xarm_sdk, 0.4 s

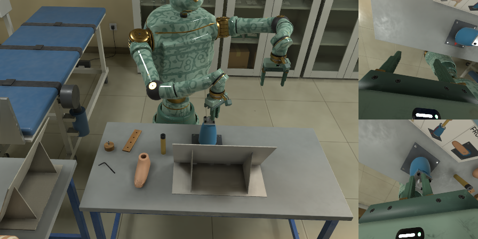R 514 -22 927, 0 0 -100, 36 -93 0, 17. L 541 261 1063, 1 0 -100, -43 -90 0, 85. Base. Camera 1544 -666 1868, -71 32 -62, 40 92 1
right.set_servo_cartesian([514.0, -22.0, 927.3, -179.9, 0.0, 21.1])
right.set_gripper_position(134)
left.set_servo_cartesian([541.0, 260.8, 1062.6, -179.8, -0.4, -25.3])
left.set_gripper_position(656)
base.move(0.0, 0.0, 0.0)

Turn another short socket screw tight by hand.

right.set_servo_cartesian([514.2, -22.4, 927.9, -179.9, 0.2, 29.4])
left.set_servo_cartesian([540.9, 260.9, 1062.7, -179.7, -0.4, -25.3])
base.move(0.1, 0.1, 0.0)
